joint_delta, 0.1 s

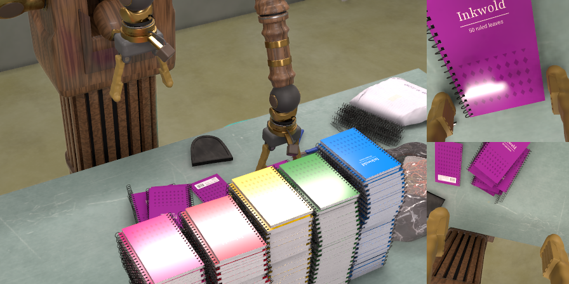R joints 148 -3 25 85 -12 -64 28, 489 -86 360, 0 0 -100, 0 -100 0, 100. L joints 110 5 -1 88 -2 -21 -3, 486 273 17, 0 0 -100, 0 -100 0, 100. Torso joints 409. Camera 1601 -531 1108, -70 39 -60, 47 88 1

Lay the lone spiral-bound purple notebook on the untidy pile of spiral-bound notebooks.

L493500500496500504500500
